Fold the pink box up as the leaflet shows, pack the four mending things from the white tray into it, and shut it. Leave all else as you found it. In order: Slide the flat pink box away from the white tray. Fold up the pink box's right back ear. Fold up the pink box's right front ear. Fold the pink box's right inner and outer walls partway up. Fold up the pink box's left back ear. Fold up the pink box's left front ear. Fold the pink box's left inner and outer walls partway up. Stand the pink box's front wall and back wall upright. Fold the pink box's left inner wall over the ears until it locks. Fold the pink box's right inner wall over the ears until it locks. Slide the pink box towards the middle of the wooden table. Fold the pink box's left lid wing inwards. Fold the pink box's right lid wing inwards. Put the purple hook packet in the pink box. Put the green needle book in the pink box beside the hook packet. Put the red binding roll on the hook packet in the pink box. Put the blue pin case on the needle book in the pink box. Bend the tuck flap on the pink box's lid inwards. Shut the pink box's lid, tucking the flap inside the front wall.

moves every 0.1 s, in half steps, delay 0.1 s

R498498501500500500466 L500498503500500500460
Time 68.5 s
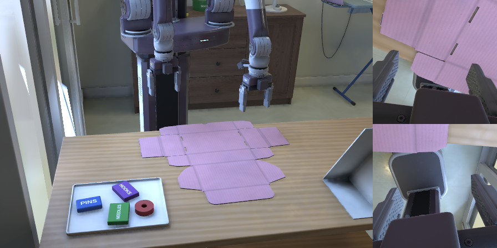C527 R478650608500600499408500460094e472524621 L561659592500600499408500460094e552546634

R511488478497500500500 L507490502499510498460
R532470444493500498500 L520478502499524496469
R545458418491498495500 L530470502498534494500
R548456413491498495500 L534468504498536494500
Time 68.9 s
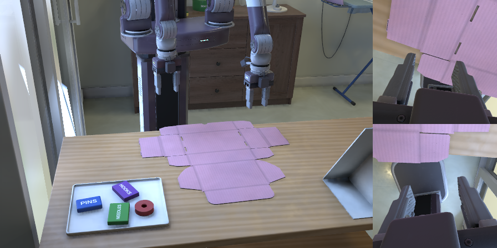C527 R484645597502600495409500459060e471522621 L565655592503600498403502475052e553543636

R548456413489498496500 L531468503498538494500
R547456411489498496500 L531468503498538494500
R547456411489498496500 L531466503498536494500
R548456413491500495500 L531468503498536494500
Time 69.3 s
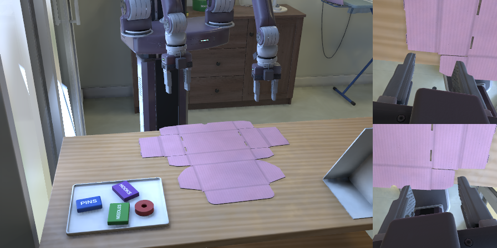C527 R493637580505599489409500458060e472521621 L571649593506600495400506499052e554540639

R546456414491500495500 L532468502498536494500
R547456411489498496500 L531468501499536493500
R547456411488498494500 L531468503499536493500
R546458414488498494500 L531468503498536494500
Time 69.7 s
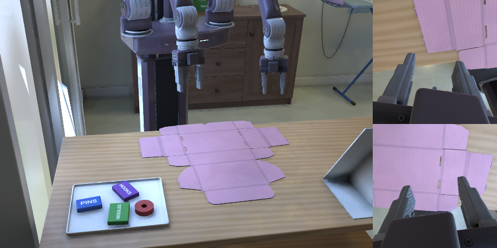C527 R503627561508598483410500457060e474523617 L578643593509599492404511526052e557535642

R532468438 L531468503498536494500
R516484472496500498500 L531468503498536494500
L530468502498536494500
L529466505498536494500
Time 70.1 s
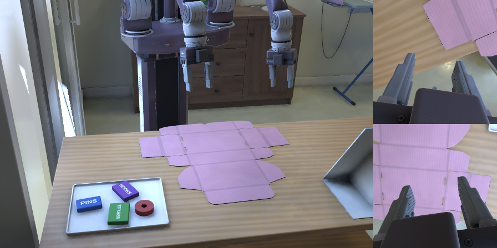C527 R509622550510597479410500457060e476527613 L585636593510599488415515551052e559531646

L531466503497536493500
L530468502497536493500
L530470502498538494500
L531470503498538494500
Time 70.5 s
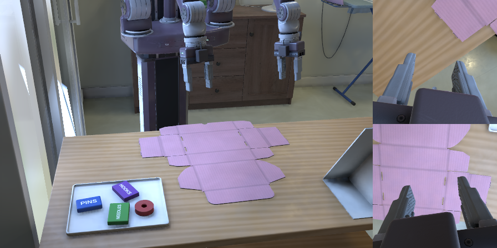C527 R509622550510597478410500457060e476527613 L592629593511598483433520572052e561528650

L531468503498536494500
L530466502498536494500
L522476502498526494500
L510488502500512497500
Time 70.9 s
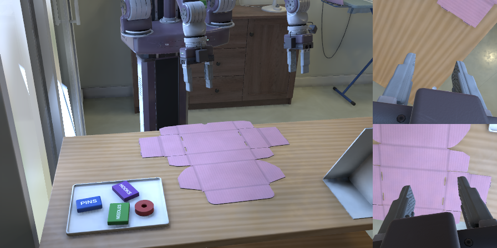C527 R509622550510597478410500457060e476527613 L599623593510597478456524586052e564525654

L501496502
L498498501500500500500
hold
hold
hold
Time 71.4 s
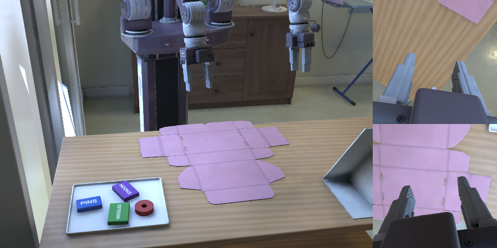C527 R509622550510597478410500457060e476527613 L599622593510597478458524588052e564525654

hold
R497496503 L497498503
hold
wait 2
B499501494
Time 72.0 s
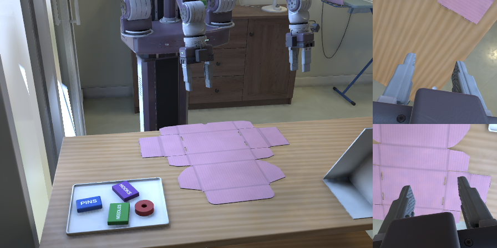C527 R509622550510597478410500457060e476526613 L599622594510597478458524588052e564525655

B496505480
R498498504 B492510462
B489514448
B488516440
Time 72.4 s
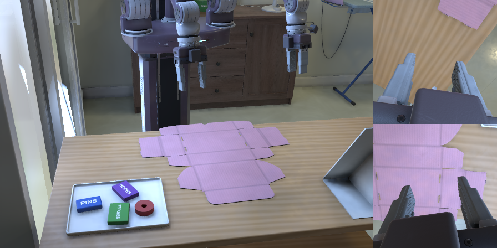C527 R501622551509597478407500462060e472526617 L594622589509597478463524590052e563525652

B488516441
L500498500 B489514449
B492510463
B496505481
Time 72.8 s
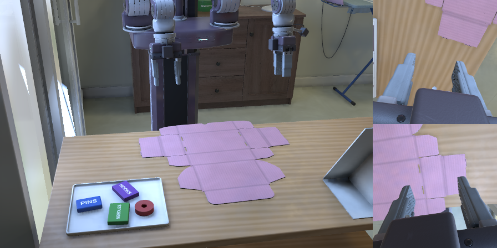C527 R481622559505597477402500479060e463526627 L579622580505597477479524595052e559525647

hold
hold
hold
hold
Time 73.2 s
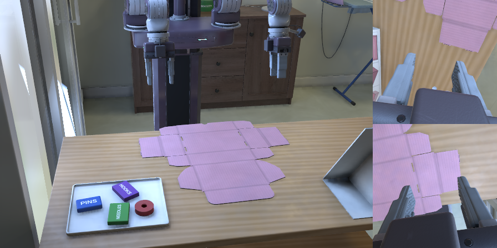C527 R477622560504597476402500482060e462526629 L576622578504597477482524596052e558525646

hold
hold
hold
hold
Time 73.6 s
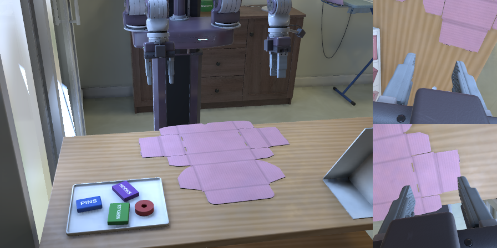C527 R477622560504597476402500482060e462526629 L576622578504597476482524595052e558525646

R498500501 L498500501
R500508503e500510497 L500506503e500510497
R500520503e502524499 L500518503e502524499
R500530503e500536500 L500532503e500536500
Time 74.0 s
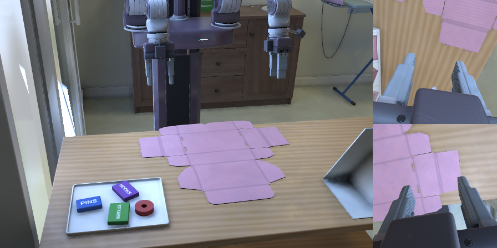C527 R477623560504597476402500482060e462527629 L576623578504597477482524595052e558526646

R498540501e500544497 L498542501e500544497
R498550501e501548494 L498550501e501548494
R498550501e501548494 L498550501e501548494
R500544503e500546497 L500544503e500544497
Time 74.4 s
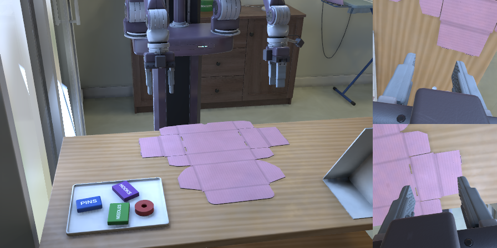C527 R477632560504597476402500482060e462536629 L576632578504597477482524595052e558534646

R500538503e500544500 L500538503e500542500
R500538503e500544500 L500538503e500544500
R498540501e500544497 L498538501e500544500
R498542501e500544497 L498540501e500544497
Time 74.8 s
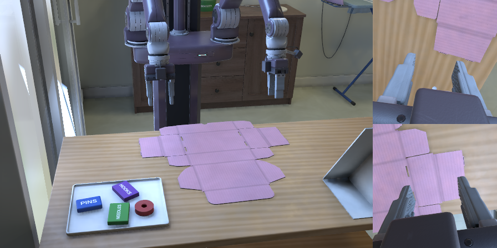C527 R478642560504597476402500482060e462545629 L576642578504597476482524595052e558544646

R498540501e500544497 L498540501e500544497
R500538503e500542500 L500540503e502544499
R500540503e500544500 L500540503e502544499
R500540503e502544499 L500540503e502544499
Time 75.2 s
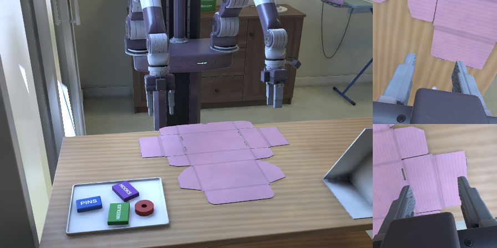C527 R477651560504597476402500482060e462554629 L576651578504597477482524595052e558553646

R498540501e500544497 L498540501e500544497
R498538501e500542497 L498538501e499542498
R498536501e500542500 L500536503e500540500
R500528503e500538503 L500526503e500536503
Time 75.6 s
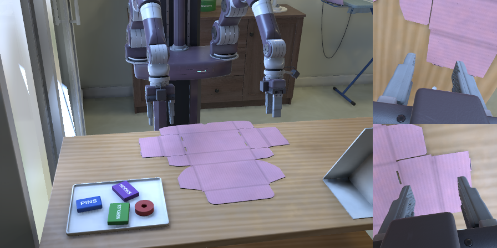C527 R477660560504597476402500482060e462563629 L576660578504597477482524595052e558562645

R500516503e500526503 L498516501e500526503
hold
hold
L500498503
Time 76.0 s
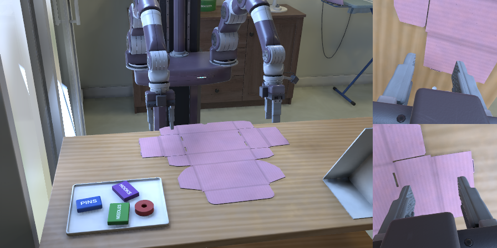C527 R477664560504597476402500482060e461568629 L576664578504597477482524595052e558567646

hold
hold
R502522478494500499460 L505518471494500499500
R505546452488500497460 L510540438488500497500
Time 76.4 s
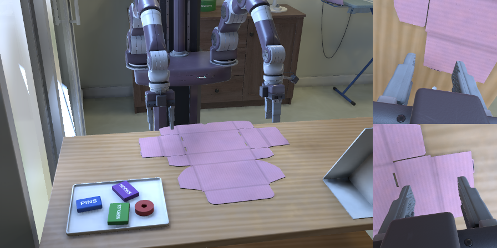C527 R478664560504597476402500482059e462568629 L576664578504597476482524595052e558567646

R505560439488500497460 L511552422486500496500
R505558442486500498480 L511548424486500496500
R503554459488500497500 L509548444488500497500
R501550476490500498500 L505546465
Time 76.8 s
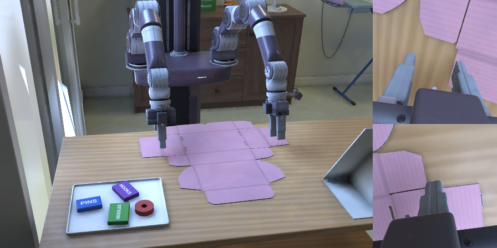C527 R479677547506594467402500482000e463579621 L578675562506594468483533593052e560578637

R500536490 L502536483494500499500
R499524498 L499522496
R497516503 L498514501
R498512501 L498512501
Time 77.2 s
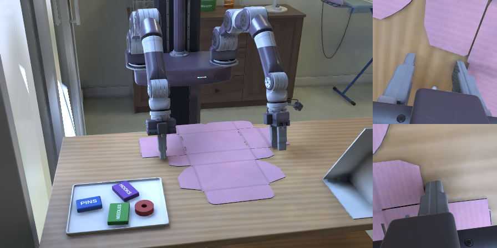C527 R479684545506593465402500482000e463585618 L579682559507593465483536592052e561585633

R498506501
hold
hold
R497506518503502500500 L497506512
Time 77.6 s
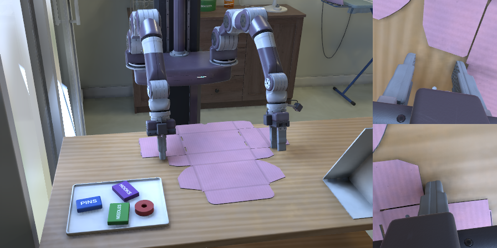C527 R479685545507593464402500482000e463586617 L579683559507593465483536592052e561586632

R493504536 L494506528501502502500
R488504561508502501500 L489506553508504501500
R484506582512502503500 L484508572514504502500
R484506585515504503500 L483508575515504503500
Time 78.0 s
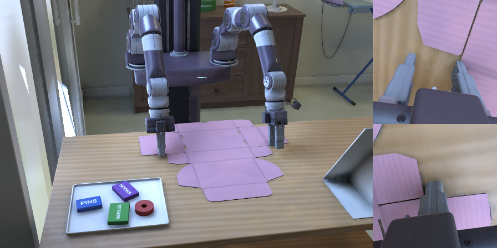C527 R477685555506594467401500483000e463580621 L577683567506595468485532593051e560582635

R485506581515504503500 L485508568512504503500
R489504563 L489506553508502501500
R493500542506502501500 L492502537
R497482518 L497482518
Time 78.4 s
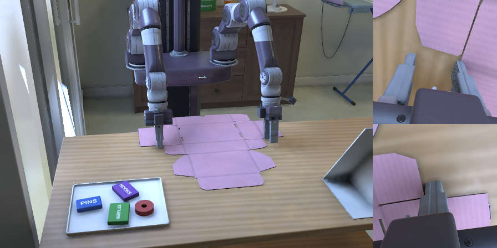C527 R475685567504596473401500486000e462575626 L575683577504596473486527595051e560577639

R500460500503500497500 L495464507504500502500
R501456494504500489500 L466472522510500502500
R499464496505500478500 L434492545514500502500
R499470496506500469500 L418504558517500502500
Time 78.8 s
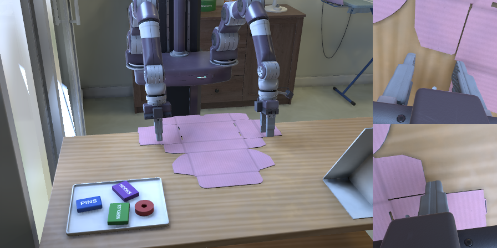C527 R475678567509596475401506486000e461572628 L570679581503597478486523596052e558574641

R499470496506500469500 L415506560518500503536
R501470494506498469500 L416508562518500503500
R501470494505498468500 L418508561518502503500
R501470494505500468500 L418508561518502503500
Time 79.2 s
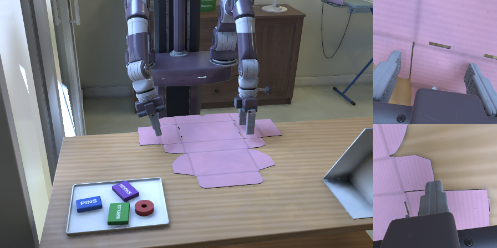C527 R475672566531593480405528486000e454571628 L553681593502599490485510598088e549570643

R499472496506500472500 L423508557518500503500
R500482497502500483500 L452512536
L483518514
R501498502 L498522504
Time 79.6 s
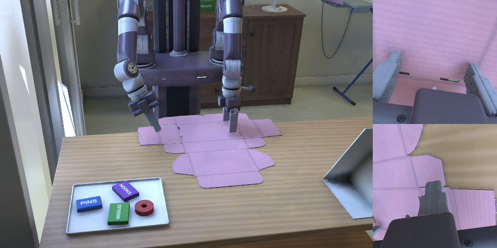C527 R475667564546587482411544487000e448571627 L540683602501600499485501599088e541569644

L500520503501500502500
L500512503
hold
hold
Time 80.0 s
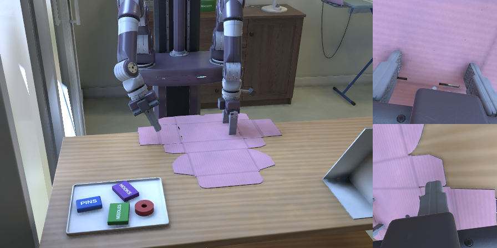C527 R475667565546587482411544487000e448571627 L540685602500600499485501599087e541571643

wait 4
R502498499
L500510503
hold
hold
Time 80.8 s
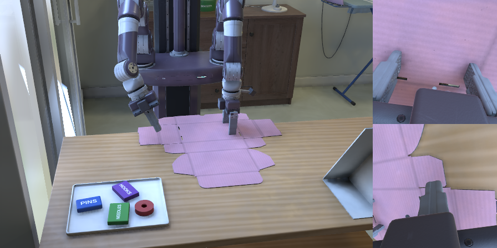C527 R475667564545587482411544487000e448572627 L540685602500600499485501599087e541571643

L501508502494500492500
L503508503486500483500
L503506503482498478500
R502504499500498500500 L501506504480498478500
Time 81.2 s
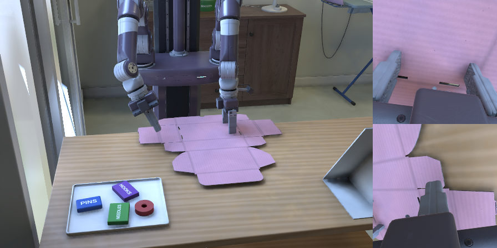C527 R474667564546587482411544487000e448572627 L540685602508599493485508599088e539570644

R502532490496486495500 L501506504478498476500
R505562483494478492500 L500508503481498479500
R507570487495482494500 L501510502487498487500
R509558495
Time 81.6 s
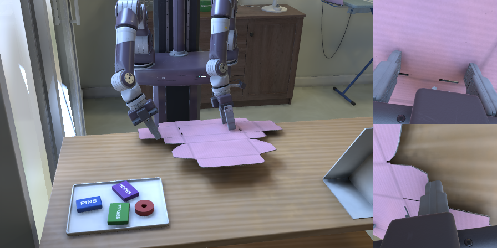C527 R475676562550585485415546477000e447578622 L540683603524595479486524596088e533569650

R517524502497498500500
R525492508
R520470512 L503514500497500500500
R511460514
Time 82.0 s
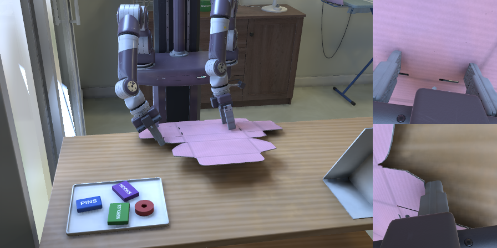C527 R478680563551585485415546474000e448582620 L540683603524595479486525596088e533569651

R519452518
R533446522
R546450525501500504500
R553456521500502510500
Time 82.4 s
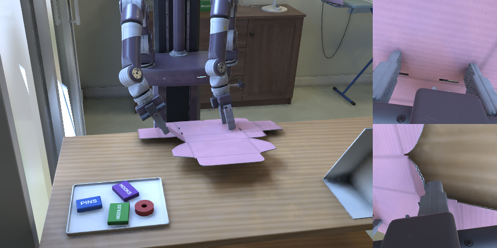C527 R483669566551585484415546475000e450574625 L540683603524595479486525596087e533569651

R561470518498502517500
R564484513497504518500
R566502509497504518500
R563520506497504518500
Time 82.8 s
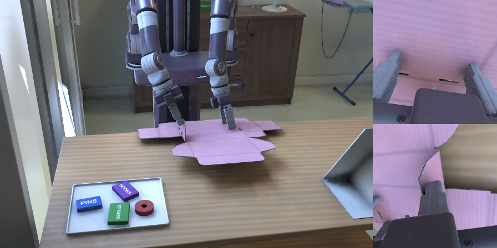C527 R496664570540590481409535476000e459568632 L540683603524595479486525596087e533569651

R556538499498504517500
R545548495500504516500
R525540493503504510500 L502516499504500505500
R509526492508502504500 L502518499510502512500
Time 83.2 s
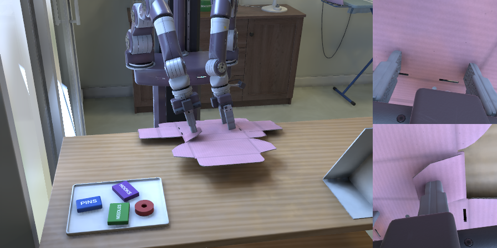C527 R507672569527594480405523479000e470572630 L540683603523595480486524596087e533569651

R502520493510502500500 L502518499513502516500
R501520494510502500500 L504518499511502514500
R499520496508502501500 L506518498510500512500
R497520497510502502500 L506518498510500512500
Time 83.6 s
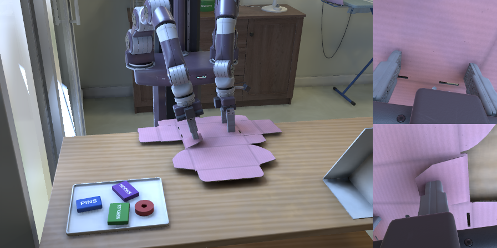C527 R507677568526596486405524482000e472577626 L539684603510599491486510598088e536568645

R500520497511502501500 L506518498510500512500
R500518497510502500500 L506516498509500511500
R502512499 L506514498504500505500
hold
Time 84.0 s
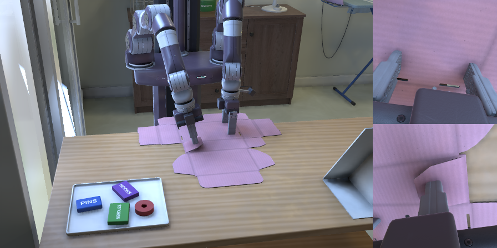C527 R507681567526596493404524485000e473582622 L539685603500600500486500599087e541570642

hold
R500500500
hold
hold
R502500499
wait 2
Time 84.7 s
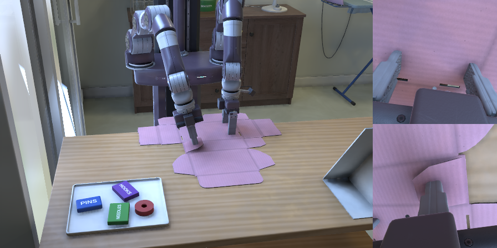C527 R507682567526596493404525485000e473583621 L539685603500600499486501599087e541570642

R503500500
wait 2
R474476500503498495500
R446452503504498489500
R431444509504500486500
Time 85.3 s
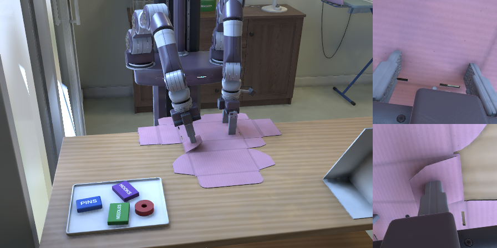C527 R504678567528596494405527485000e471582622 L539685602500600499486501599087e541570642

R432452524507498487500
R436474554507498489500
R443494582506498495500
R447504597507498497500
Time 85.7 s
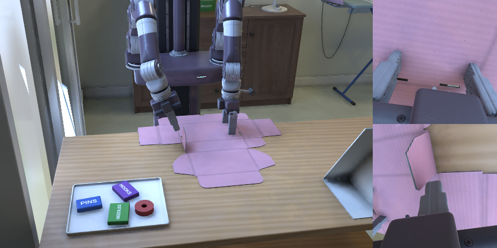C527 R489671575537593498408536485000e460573626 L539685602500600499486501599087e541570642

R446506599507498497500
R445506601507498497500
R445506601507496497500
R445506598507496497500
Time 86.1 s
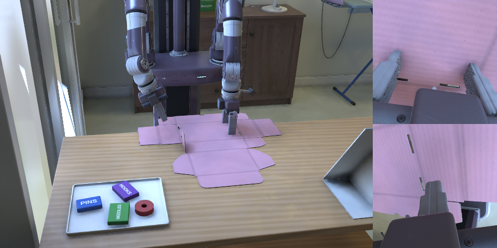C527 R477672596540592502409539485000e452565635 L539685602500600499486501599087e541570642

R450512594506498495500e467486526
R462544571507498492500e464518490
R477578542506498488500e468552451
R492588522e476568445 Le499510496
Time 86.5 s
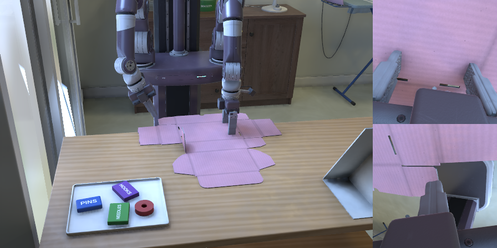C527 R467679613545589506412545485000e445563640 L539685602500600499486501599087e541570641

R503574510502500496500e490560459 Le498508491
R518534506
R525494506
R521470504
